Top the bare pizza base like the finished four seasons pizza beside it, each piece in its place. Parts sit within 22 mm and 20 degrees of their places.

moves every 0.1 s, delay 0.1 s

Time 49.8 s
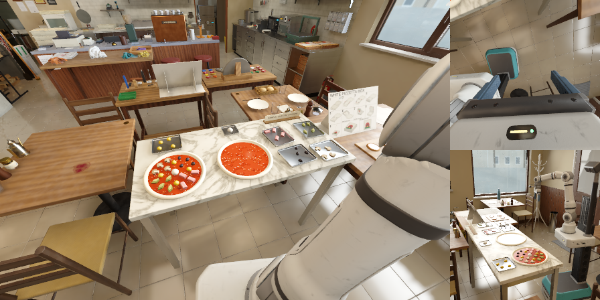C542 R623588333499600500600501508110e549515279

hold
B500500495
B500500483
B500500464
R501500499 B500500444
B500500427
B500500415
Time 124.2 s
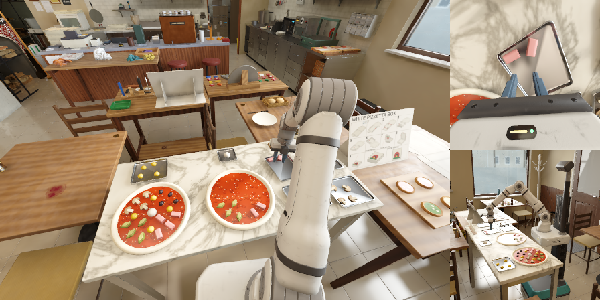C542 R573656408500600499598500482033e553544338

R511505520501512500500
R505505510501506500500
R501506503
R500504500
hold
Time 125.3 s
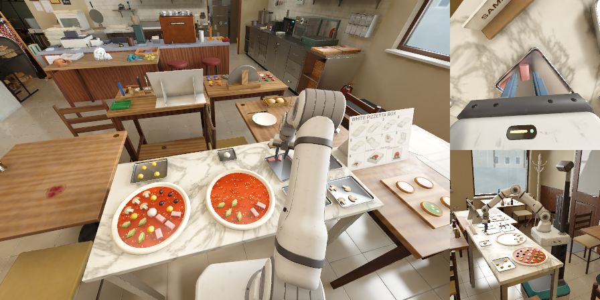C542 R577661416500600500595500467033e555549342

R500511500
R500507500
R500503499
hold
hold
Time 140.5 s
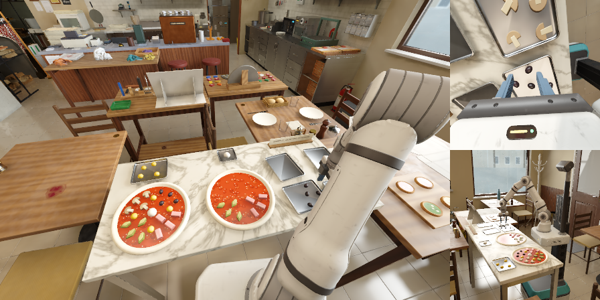C542 R614654365499600500484499401048e571532313

R553508506500535499500
R549509506501532499500
R542508506501528499500
R532506504500522500500
R522505503500516500500
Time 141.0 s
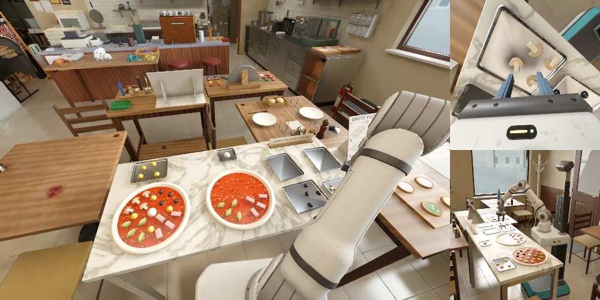C542 R638658367499600500434499425048e585542317

R511506501500508499500
R503506500
R500504500
R499501500500500500500
hold
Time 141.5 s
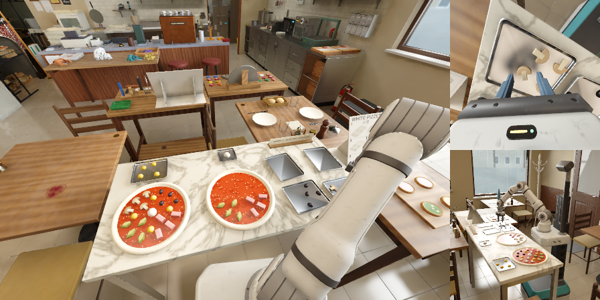C542 R641660368500600500428500430048e587545318

hold
R500500500
hold
R501500500
R503501500500498500500
R505502499500496500500
R504506499
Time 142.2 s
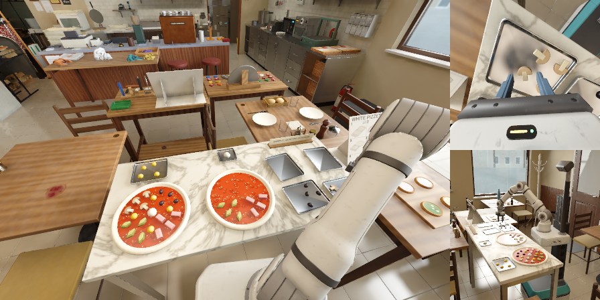C542 R642661368500600500431500428048e588545318

R502509500500499500500
R500508500
R500506500
hold
R500501500
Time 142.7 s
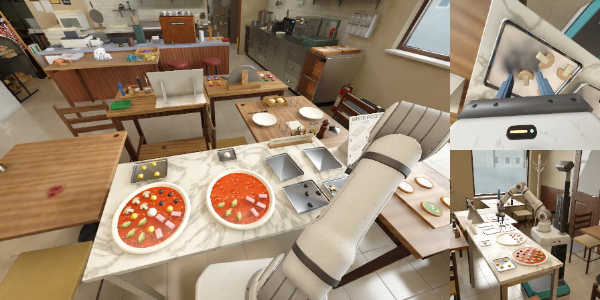C542 R643664368500600500431500427048e589547319

R500500500500500500484
hold
hold
hold
hold
hold
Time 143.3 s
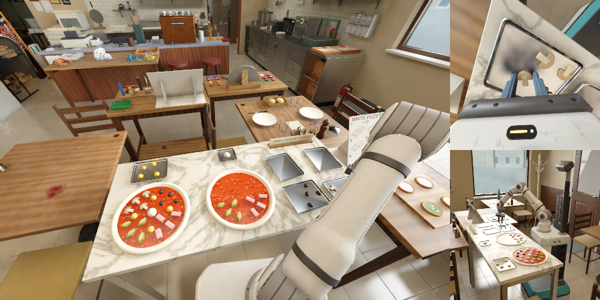C542 R643664368500600500431500427032e589547319

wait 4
R500496500
R500492500
R500486500
R498482500500498500500
R489480500500493500500
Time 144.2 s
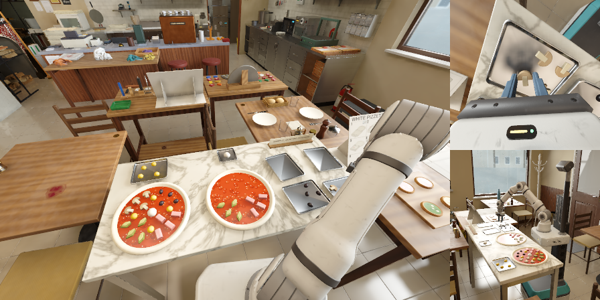C542 R642659368500600500432500427032e587545318

R477481501500486500500
R464483503500478500500
R454486505500472500500
R446490505500468500500
R441492505500465500500
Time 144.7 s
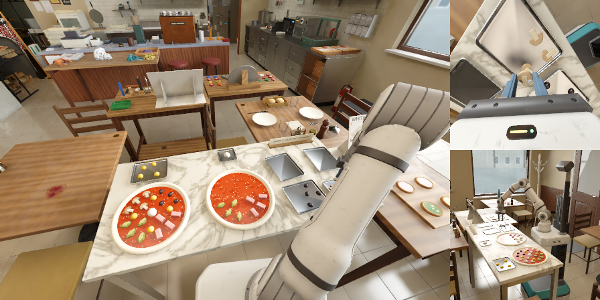C542 R622651370500600500469500405032e574534315

R439494505500464501500
R439496505499464501500
R439497505499464500500
R439498505500464500500
R439499505500465501500
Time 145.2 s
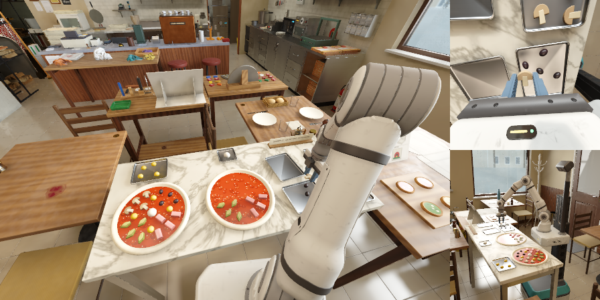C542 R589649373501600500536500407032e557527312

R440499505500465501500
R439500506500464501500
R439500505499464501500
R439501506499464501500
R439502506500464501500
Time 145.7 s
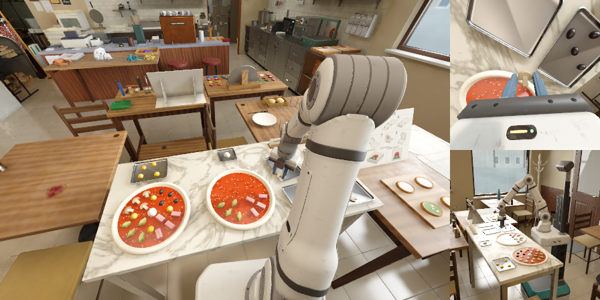C542 R556649376500600499587499450032e543524312

R439502506500464500500
R439503506500465500500
R439504506500465501500
R440504506500465501500
R445503505500467501500
